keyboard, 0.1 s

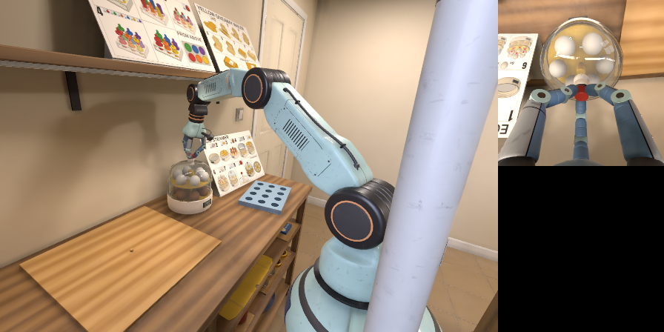R -221 298 920, -15 98 11, -90 -9 -42, 15, tips 0 -14 146, 13 8 145, -15 8 146. Base. Camera 540, 3 34 94, 100 -8 0

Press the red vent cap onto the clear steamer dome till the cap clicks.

> thumb 0 0 1
